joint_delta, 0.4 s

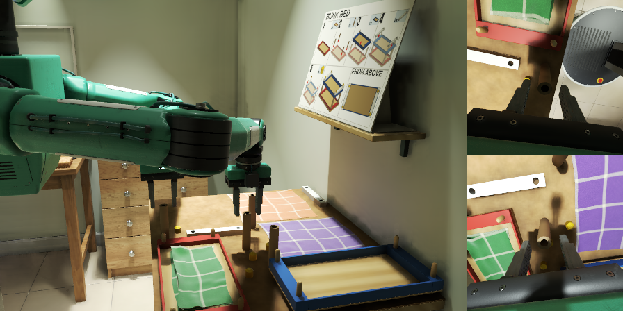R joints 87 27 -97 91 -94 81 -24, 612 -91 114, 0 -1 -100, 100 -1 0, 46. L joints 76 22 -91 121 76 -92 9, 399 11 113, 0 0 -100, -100 1 0, 47. Torso joints 626. Base. Camera 361 -998 518, 22 94 -26, 97 -23 0

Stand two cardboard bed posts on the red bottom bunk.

R474495488490478477499496 L473499475485461520492495 B500500500
